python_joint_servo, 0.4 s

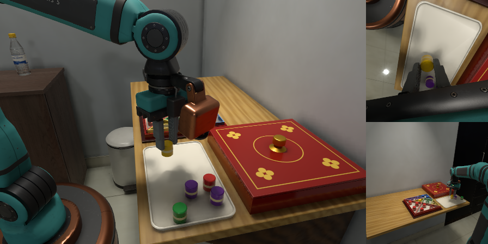R joints 17 -12 119 0 73 36, 504 -138 89, 0 -1 -100, 80 60 -1, 26. Camera 499 -579 366, 8 88 -46, 100 -10 0
arm.servo_j([0.298, -0.202, 2.071, -0.006, 1.270, 0.634])
arm.gripper.move(0.026)

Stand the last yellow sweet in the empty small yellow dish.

arm.servo_j([0.063, -0.234, 2.100, 0.001, 1.276, 0.867])
arm.gripper.move(0.023)
